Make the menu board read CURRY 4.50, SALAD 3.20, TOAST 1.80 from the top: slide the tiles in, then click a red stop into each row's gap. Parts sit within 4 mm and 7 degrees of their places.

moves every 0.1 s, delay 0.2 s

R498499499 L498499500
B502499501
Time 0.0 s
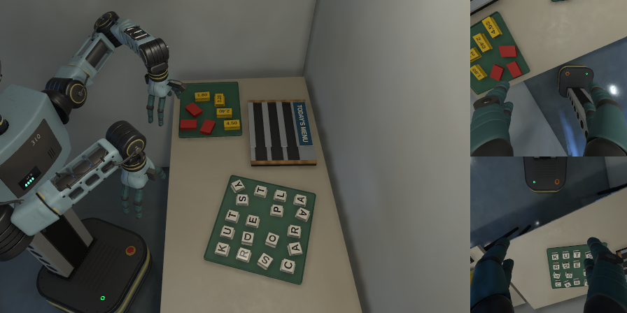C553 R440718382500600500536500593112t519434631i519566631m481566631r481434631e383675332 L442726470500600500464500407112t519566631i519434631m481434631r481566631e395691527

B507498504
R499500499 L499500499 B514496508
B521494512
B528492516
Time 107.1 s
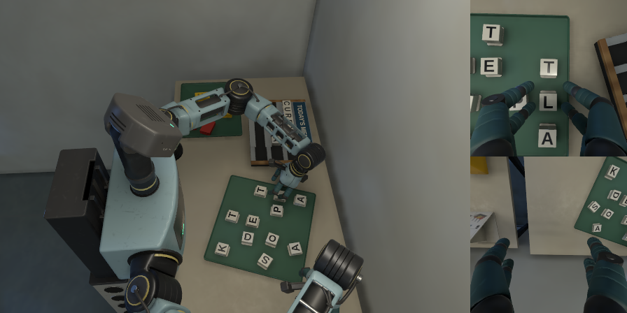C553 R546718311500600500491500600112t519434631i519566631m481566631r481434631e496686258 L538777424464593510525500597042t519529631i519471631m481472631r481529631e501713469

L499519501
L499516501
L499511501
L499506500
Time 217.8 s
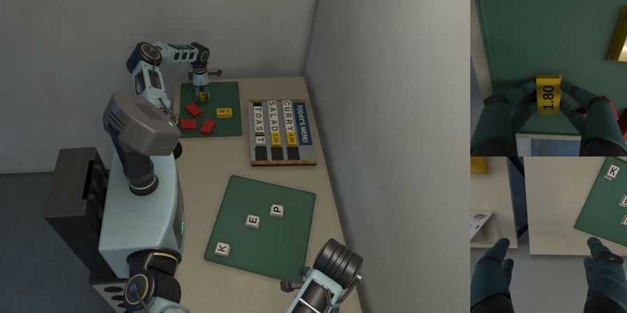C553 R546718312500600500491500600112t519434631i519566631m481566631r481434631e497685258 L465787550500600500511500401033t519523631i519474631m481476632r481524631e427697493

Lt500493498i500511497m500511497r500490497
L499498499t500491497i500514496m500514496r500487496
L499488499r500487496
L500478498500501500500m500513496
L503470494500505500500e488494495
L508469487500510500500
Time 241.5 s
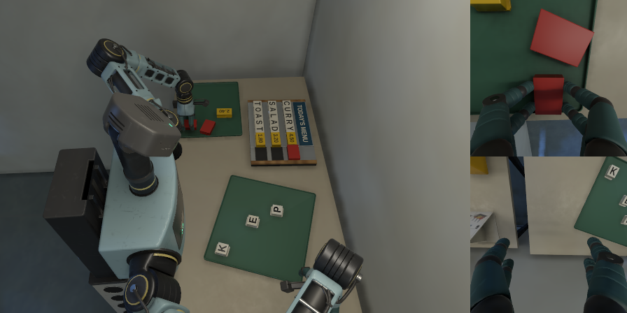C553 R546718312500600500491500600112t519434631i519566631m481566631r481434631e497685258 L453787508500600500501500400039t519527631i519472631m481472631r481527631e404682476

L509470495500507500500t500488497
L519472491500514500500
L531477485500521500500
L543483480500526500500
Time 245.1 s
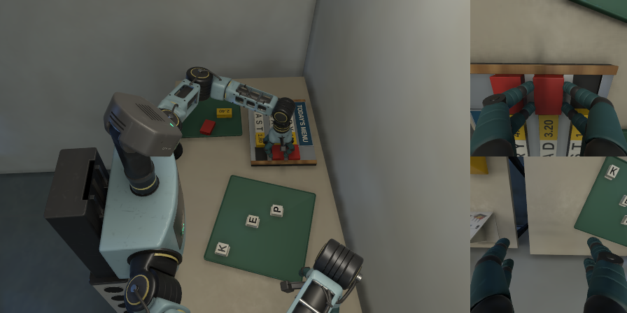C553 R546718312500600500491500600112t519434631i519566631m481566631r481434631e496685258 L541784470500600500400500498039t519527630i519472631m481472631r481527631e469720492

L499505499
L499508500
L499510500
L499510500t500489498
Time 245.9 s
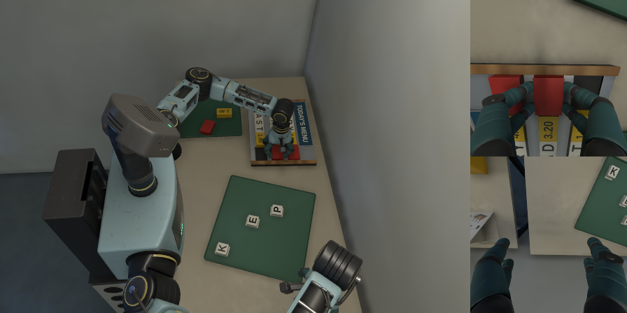C553 R546718311500600500491500600112t519434631i519566631m481566631r481434631e497685258 L541785469500600500400500498039t519527630i519473631m481473630r481527630e469720492

L499496500
hold
hold
L498499499
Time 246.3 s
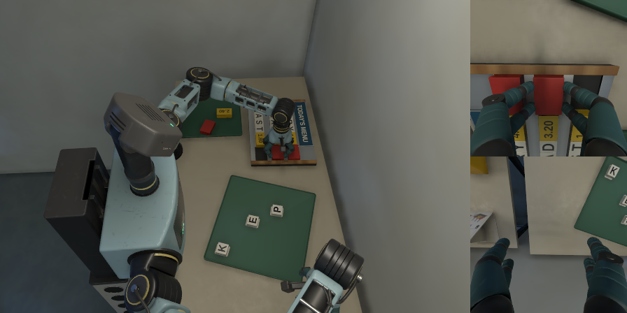C553 R546718312500600500491500600112t519434631i519566631m481566631r481434631e496685258 L541784470500600500400500498039t519527630i519473631m481473630r481527630e468720492

hold
hold
hold
L499499499
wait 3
Li500518495m500518495r500482495
Lt500494499i500509498m500509498r500491498
Lt500501500i500499500m500499500r500501500
Lt500502500i500498500m500498500r500502500
Lt500502500i500498500m500498500r500502500
hold
Lt500501500r500501500
L499493500
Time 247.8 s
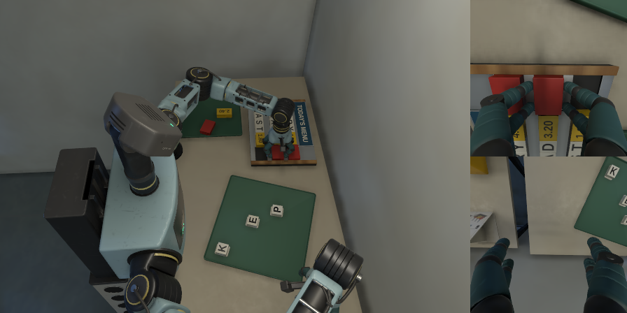C553 R546718312500600500491500600112t519434631i519566631m481566631r481434631e496685258 L541784469500600500400500498044t519529631i519470631m481470631r481530631e468720492

L499483500
L496475502500501500500
L490474505500502500500t500501500
L481478510500504500500m500499500r500501500
L470483515500505500500i500499500
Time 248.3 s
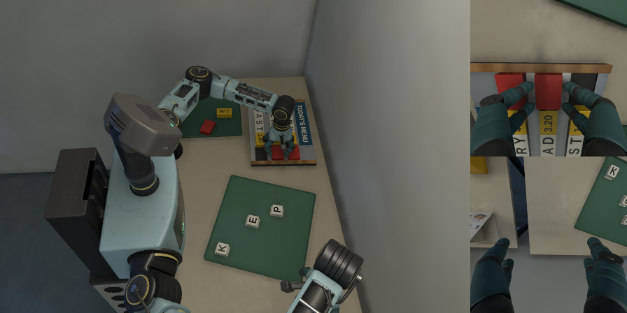C553 R546718312500600500491500600112t519434631i519566631m481566631r481434631e496685258 L541779470500600500400500498045t519530631i519470631m481470631r481530631e467718493

L459489521500507500500
L450492525500507501500
L444496528500508501500
L442497529500507501500
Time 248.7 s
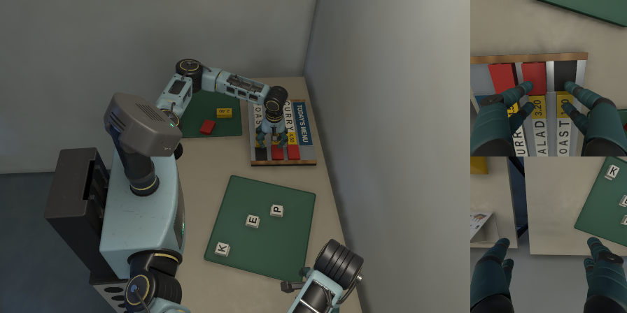C553 R546718312500600500491500600112t519434631i519566631m481566631r481434631e496685258 L531774475501600500400501505046t519531631i519469631m481469631r481531631e454710496

L441499530500507501500
L441499530499507501500
L441500530499508501500e449466486
L440500530499508500500
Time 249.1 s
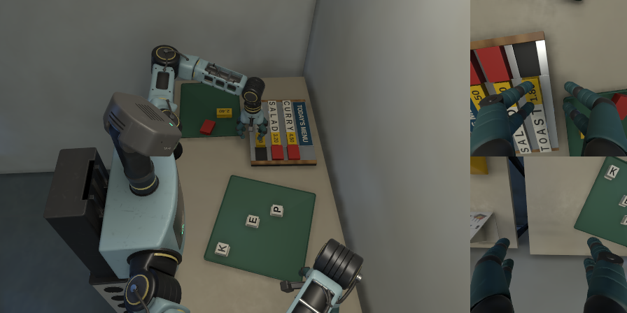C553 R546718312500600500491500600112t519434631i519566631m481566631r481434631e496685258 L511773485500600501401500513046t519531631i519469631m481469631r481531631e435697495

L440501530500508500500
L441503530500507501500
L446505527500507501500
L452509524500507501500
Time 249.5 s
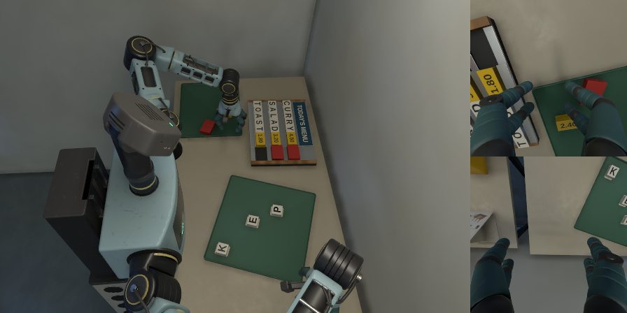C553 R546718312500600500491500600112t519434631i519566631m481566631r481434631e497685258 L489773496501600500403501524046t519531631i519469631m481469631r481531631e419686488

L463511519500506501500
L473512513501505501500
L483510507
hold
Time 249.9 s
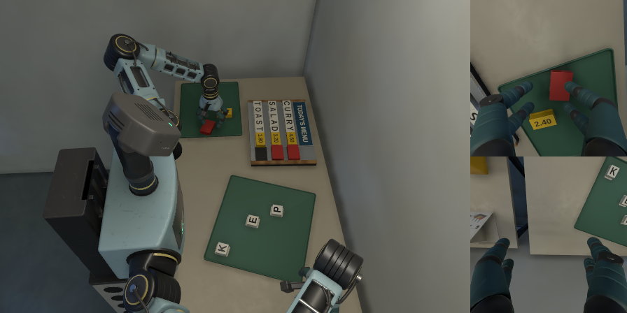C553 R546718312500600500491500600112t519434631i519566631m481566631r481434631e497685258 L476776503500600500405500531046t519531631i519469631m481469631r481531631e412682483

hold
L499499500500500500500
L499499500
hold
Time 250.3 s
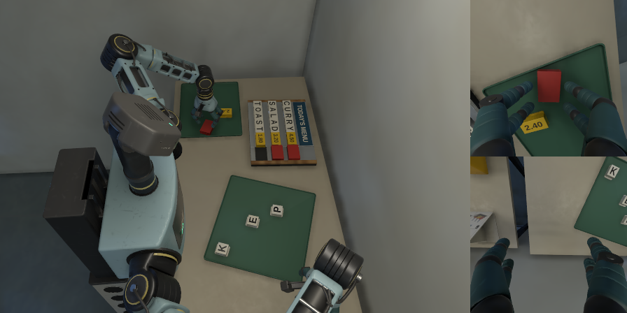C553 R546718312500600500491500600112t519434631i519566631m481566631r481434631e497685258 L473778504500600500405500532046t519531631i519469631m481469631r481531631e412682483

hold
L499507499t500503501i500497501m500497501r500503501
L499514499
L499520499t500503500i500498500
L499519500i500499500
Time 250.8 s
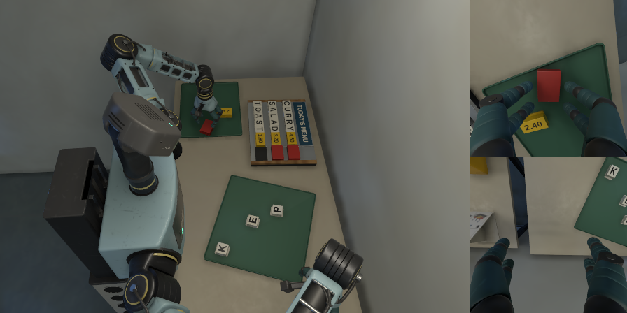C553 R546718312500600500491500600112t519434631i519566631m481566631r481434631e497685258 L473780504500600500405500532049t519532631i519468631m481468631r481532631e413683483

L499516500
L499510500
L499505499
hold
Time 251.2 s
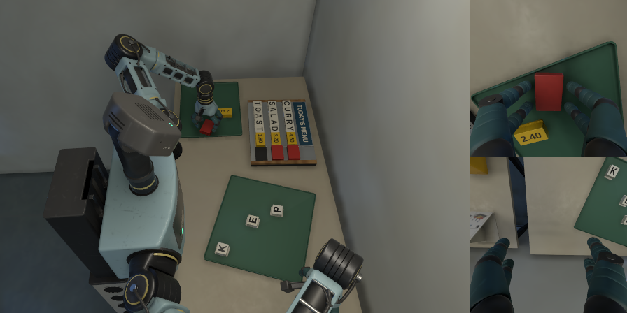C553 R546718312500600500491500600112t519434631i519566631m481566631r481434631e497685258 L473786504500600500405500532052t519534631i519466631m481466631r481533631e415684485

L499500499
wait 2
Lt500495501i500505500m500505500r500495500
hold
Lt500495500i500505500m500505500r500495500
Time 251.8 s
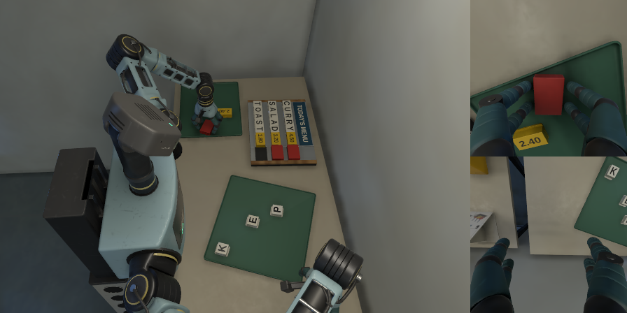C553 R546718312500600500491500600112t519434631i519566631m481566631r481434631e497685258 L473787504500600500405500532052t519534631i519466631m481466631r481533631e415685486

Lt500494500i500505500m500506500r500494500
Lt500496499i500505499m500506499r500494499
Lt500492498i500513497m500513497r500487497
Lt500487496i500520494m500520494r500480494
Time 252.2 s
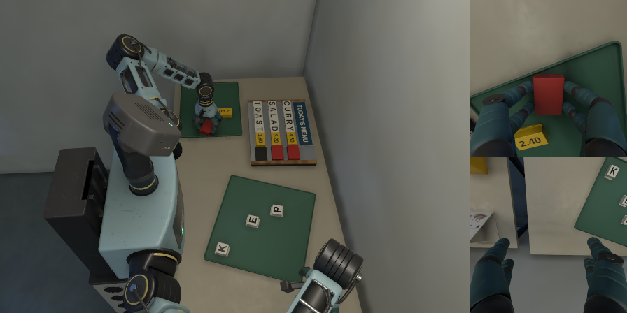C553 R546718312500600500491500600112t519434631i519566631m481566631r481434631e497685258 L473787504500600500405500532041t519528631i519471631m481471632r481528632e415685486

Lt500487496i500521493m500521493r500480493
L499494499i500520494r500480494
L499483499e491498494
L502474498500499500500
L507470494500498500500
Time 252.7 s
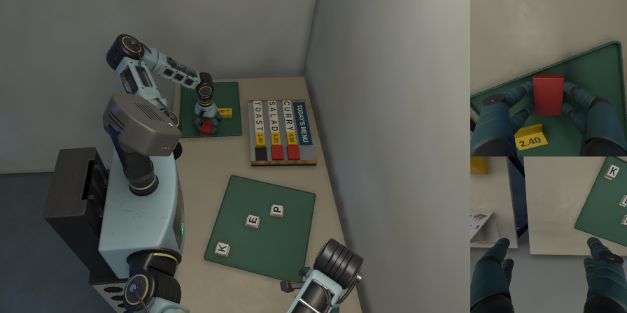C553 R546718312500600500491500600112t519434631i519566631m481566631r481434631e497685258 L473786504500600500405500532039t519527631i519472631m481472631r481527631e415684485

L515472488500496500500
L525476482500494500500
L535483476499492500500
L543489470499492500500
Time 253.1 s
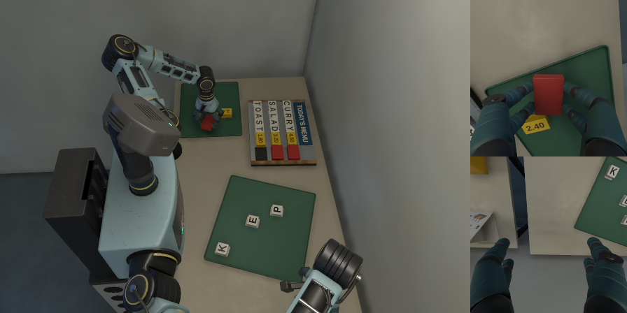C553 R546718312500600500491500600112t519434631i519566631m481566631r481434631e497685258 L477776501500600500404499528039t519527631i519472631m481472631r481527631e413683484

L548494466500492499500
L551497464500492499500
L551499464500491499500
L552499464500491499500
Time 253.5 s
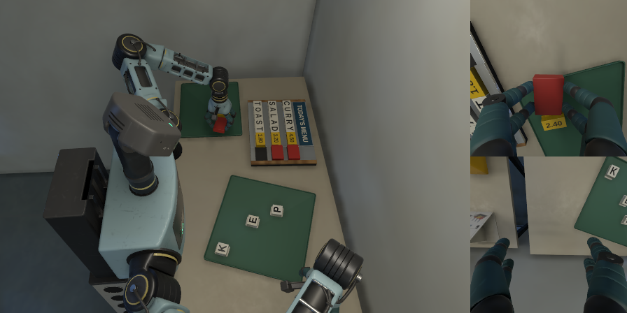C553 R546718312500600500491500600112t519434631i519566631m481566631r481434631e497685258 L491773492499600500402499520039t519527631i519472631m481472631r481527631e423688490

L552501464500491499500
L551503463500492499500
L548507466500492499500
L542510470500492499500
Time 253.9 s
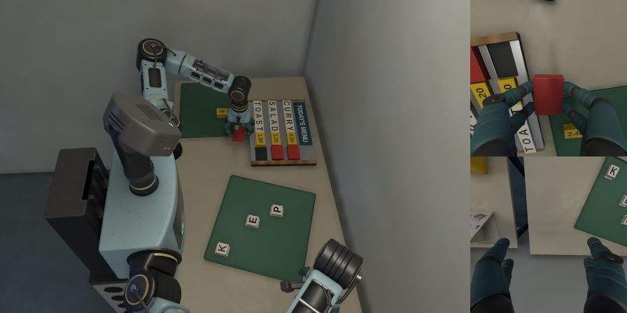C553 R546718312500600500491500600112t519434631i519566631m481566631r481434631e496685258 L509773481499600500400499510039t519527631i519472631m481472631r481527631e439699496

L533512476500492499500
L523513482500494499500
L514511489500496499500
hold
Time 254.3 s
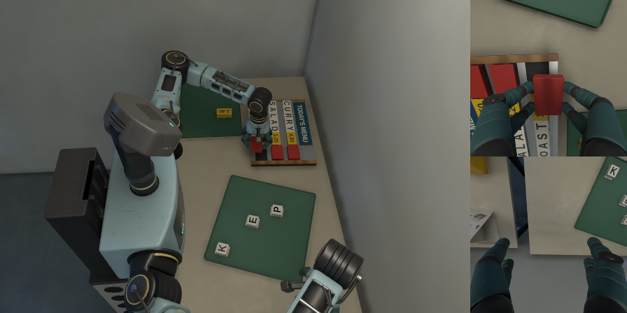C553 R546718312500600500491500600112t519434631i519566631m481566631r481434631e496685258 L523777471499600500400499500039t519527631i519472631m481472631r481527631e453711496

hold
hold
hold
L499505499
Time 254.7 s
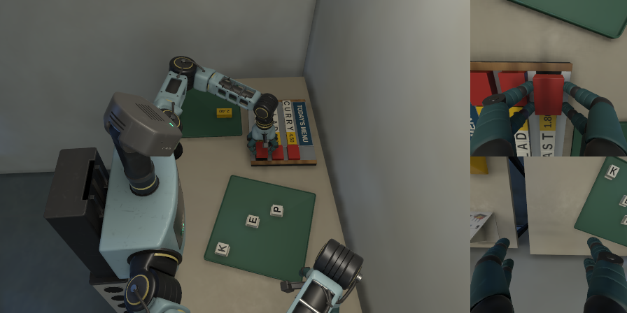C553 R546718312500600500491500600112t519434631i519566631m481566631r481434631e496685258 L526779469500600500400500497039t519527631i519472631m481472631r481527631e455712496

L499510499
L499512499
L499511500
L499508500
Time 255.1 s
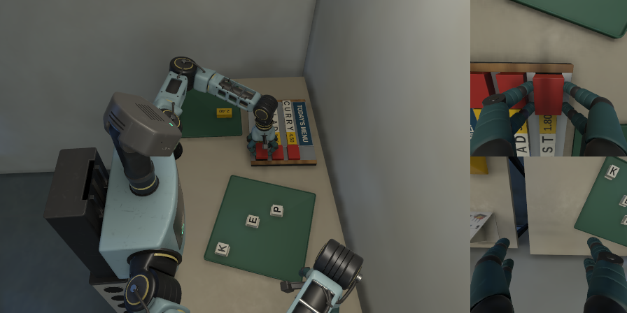C553 R546718312500600500491500600112t519434631i519566631m481566631r481434631e496685258 L526782469500600500400500498039t519527631i519472631m481472631r481527631e455713496

L499505500
L499502499
hold
hold
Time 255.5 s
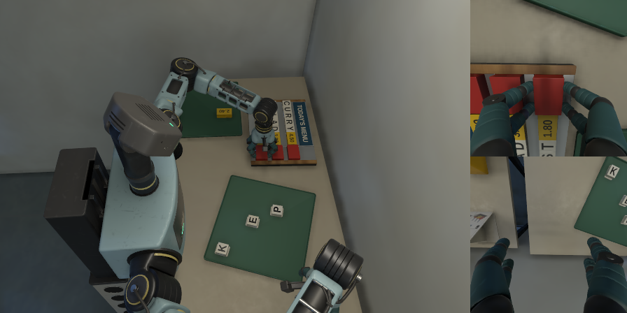C553 R546718312500600500491500600112t519434631i519566631m481566631r481434631e496685258 L526784469500600500400500498039t519527631i519472631m481472631r481527631e456714496

hold
L499502499
L499505499
L499508499
L499510500
hold
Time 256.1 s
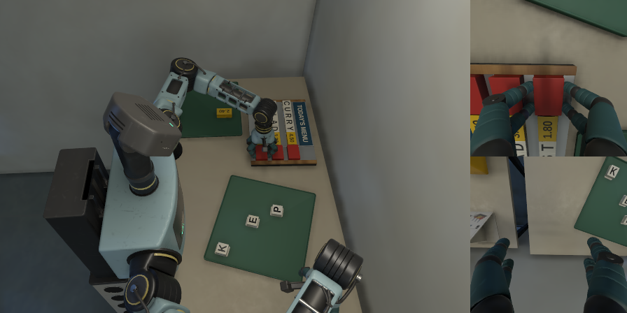C553 R546718312500600500491500600112t519434631i519566631m481566631r481434631e496685258 L526785469500600500400501497038t519527630i519473631m481473631r481527631e456714496

L499508500
L499504500
L499499499
L499497499
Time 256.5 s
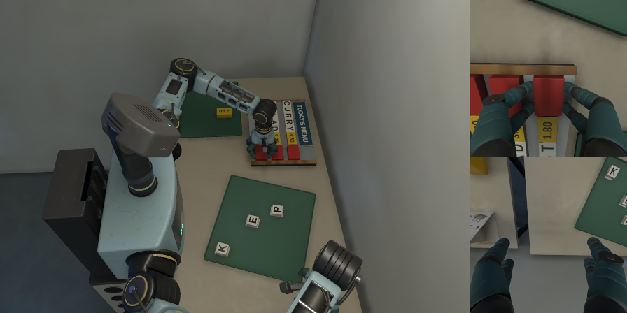C553 R546718311500600500491500600112t519434631i519566631m481566631r481434631e497685258 L526785469500600500400500497039t519527630i519473631m481473631r481527631e456714496

L499496499
L499496499
hold
L499496499
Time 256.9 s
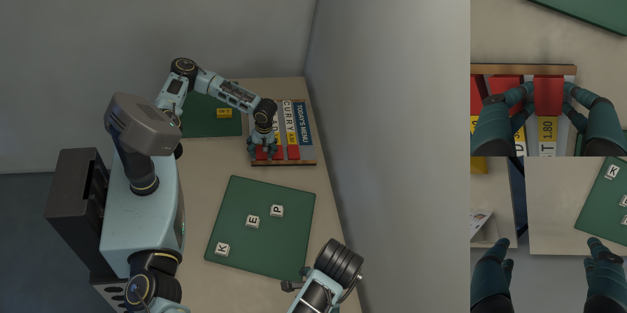C553 R546718312500600500491500600112t519434631i519566631m481566631r481434631e496685258 L526785469500600500400500498039t519527630i519473631m481473631r481527631e456714496

hold
hold
L499499499
hold
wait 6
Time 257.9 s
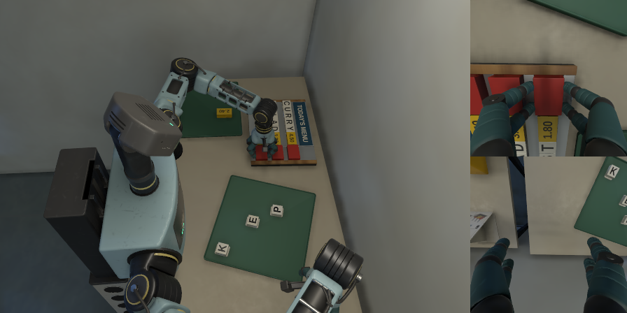C553 R546718312500600500491500600112t519434631i519566631m481566631r481434631e496685258 L526785469500600500400500498042t519528630i519471631m481471631r481529631e456714496

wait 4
Lt500490498i500516496m500516496r500484496
Lt500496499i500506499m500506499r500494499
Lt500501500i500499500m500499500r500501500
Lt500503500i500497500m500497500r500503500
hold
hold
hold
L499490500
L499479500
L494469502r500501500
L487464504
